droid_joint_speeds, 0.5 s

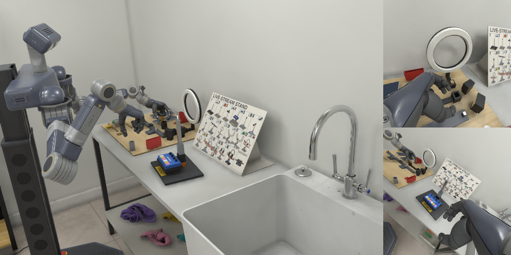R joints 87 74 -42 110 103 -103 2, 347 -330 293, -8 16 -98, 91 42 0, 35, tips 15 22 125, 23 71 125, 7 72 125, -10 41 66, -22 39 59. L joints 70 59 -75 76 89 -50 16, 590 310 97, 12 -67 -74, -98 -19 0, 37, tips 15 -21 124, 24 -73 125, 6 -73 125, -10 -40 66, -21 -39 60. Torso joints 540. Base. Camera 227 -1756 828, 23 91 -36, 96 -27 -8

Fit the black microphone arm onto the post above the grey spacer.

[0.00, 0.00, 0.00, 0.00, 0.00, 0.00, 0.00, 0.63, 0.000, 0.000, 0.000, 0.000, 0.000, 0.000, 0.000, 0.000, 0.000, 0.000, 0.000, 0.000, 0.000, 0.000, 0.000, -0.16, -0.07, 0.06, -0.23, 0.03, 0.11, -0.06, 0.61, 0.000, 0.000, 0.000, 0.000, 0.000, 0.000, 0.000, 0.000, 0.000, 0.000, 0.000, 0.000, 0.000, 0.000, 0.000, 0.000, 0.000, 0.000, 0.000]
